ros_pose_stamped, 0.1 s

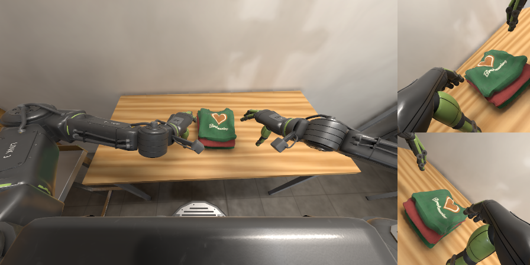R 394 -203 180, 21 18 -96, 88 39 26, 95, tips 15 -9 124, 21 102 125, 4 101 126, -12 99 123, -28 99 105. L 393 36 171, 23 -13 -96, -92 29 -26, 96, tips 15 10 124, 21 -101 125, 4 -102 126, -13 -102 122, -27 -99 105. Base. Head 0 55. Camera 94 -1 597, 57 0 -82, 0 -100 0
right_pose: {position: {x: 0.3943, y: -0.2032, z: 0.1800}, orientation: {x: 0.537, y: 0.832, z: 0.132, w: 0.040}}
right_gripper: {position: 0.0950}
right_thumb: {thumb_x: 0.0150, thumb_y: -0.0087, thumb_z: 0.1236}
right_index: {index_x: 0.0208, index_y: 0.1016, index_z: 0.1254}
right_middle: {middle_x: 0.0040, middle_y: 0.1009, middle_z: 0.1262}
right_ring: {ring_x: -0.0124, ring_y: 0.0987, ring_z: 0.1229}
right_little: {little_x: -0.0276, little_y: 0.0989, little_z: 0.1052}
left_pose: {position: {x: 0.3934, y: 0.0358, z: 0.1712}, orientation: {x: -0.584, y: 0.800, z: -0.122, w: 0.057}}
left_gripper: {position: 0.0960}
left_thumb: {thumb_x: 0.0148, thumb_y: 0.0095, thumb_z: 0.1238}
left_index: {index_x: 0.0208, index_y: -0.1014, index_z: 0.1251}
left_middle: {middle_x: 0.0038, middle_y: -0.1021, middle_z: 0.1256}
left_ring: {ring_x: -0.0128, ring_y: -0.1019, ring_z: 0.1223}
left_little: {little_x: -0.0274, little_y: -0.0989, little_z: 0.1052}
base: {forward: 0.0000, left: 0.0000, turn_left: 0.000}
head: {pan: 0.000, tilt: 0.960}

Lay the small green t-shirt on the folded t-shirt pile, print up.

right_pose: {position: {x: 0.3988, y: -0.2178, z: 0.1838}, orientation: {x: 0.545, y: 0.829, z: 0.118, w: 0.036}}
right_gripper: {position: 0.0954}
right_thumb: {thumb_x: 0.0150, thumb_y: -0.0121, thumb_z: 0.1228}
right_index: {index_x: 0.0209, index_y: 0.1063, index_z: 0.1237}
right_middle: {middle_x: 0.0041, middle_y: 0.1063, middle_z: 0.1257}
right_ring: {ring_x: -0.0123, ring_y: 0.1068, ring_z: 0.1213}
right_little: {little_x: -0.0282, little_y: 0.1044, little_z: 0.1024}
left_pose: {position: {x: 0.3991, y: 0.0547, z: 0.1754}, orientation: {x: -0.593, y: 0.796, z: -0.109, w: 0.050}}
left_gripper: {position: 0.0957}
left_thumb: {thumb_x: 0.0148, thumb_y: 0.0122, thumb_z: 0.1234}
left_index: {index_x: 0.0209, index_y: -0.1061, index_z: 0.1245}
left_middle: {middle_x: 0.0039, middle_y: -0.1056, middle_z: 0.1255}
left_ring: {ring_x: -0.0128, ring_y: -0.1064, ring_z: 0.1215}
left_little: {little_x: -0.0278, little_y: -0.1045, little_z: 0.1019}
base: {forward: -0.0001, left: -0.0002, turn_left: -0.001}
